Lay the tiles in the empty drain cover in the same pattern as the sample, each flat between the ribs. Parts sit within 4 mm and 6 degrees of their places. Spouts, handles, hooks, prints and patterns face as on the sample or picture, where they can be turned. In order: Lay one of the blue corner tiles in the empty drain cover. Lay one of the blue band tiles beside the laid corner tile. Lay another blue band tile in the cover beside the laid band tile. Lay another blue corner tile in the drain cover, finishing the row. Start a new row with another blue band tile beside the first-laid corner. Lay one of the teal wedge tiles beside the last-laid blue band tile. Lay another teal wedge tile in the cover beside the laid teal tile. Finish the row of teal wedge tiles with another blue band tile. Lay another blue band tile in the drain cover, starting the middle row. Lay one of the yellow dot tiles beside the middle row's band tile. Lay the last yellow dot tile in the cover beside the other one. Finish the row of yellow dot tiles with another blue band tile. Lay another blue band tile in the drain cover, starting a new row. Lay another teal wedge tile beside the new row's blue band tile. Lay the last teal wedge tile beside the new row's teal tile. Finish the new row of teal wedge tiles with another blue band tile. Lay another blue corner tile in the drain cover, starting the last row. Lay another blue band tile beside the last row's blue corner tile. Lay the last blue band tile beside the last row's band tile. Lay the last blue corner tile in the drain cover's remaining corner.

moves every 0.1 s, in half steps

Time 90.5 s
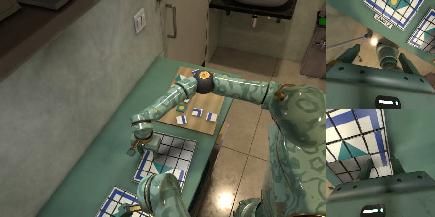C549 R463733393501600500406501533052e522674437 L483681307498600501517500599110e523641248

R505480505
R514474523
R528472541
R540474563500502500500
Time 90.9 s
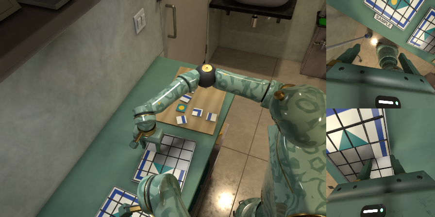C549 R467727400500600500406500533052e524671443 L483681307498600501517500599110e523641248

R549476578
R553482585500502500500
R554486588
R555492586501502498500
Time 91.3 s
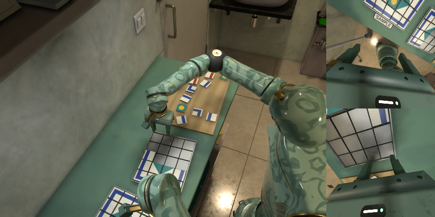C549 R478724419499600500406499535052e535668460 L483681307499600501517500599110e523641248

R555496586501502498500
R554500588
R554504588500502500500
R554508588
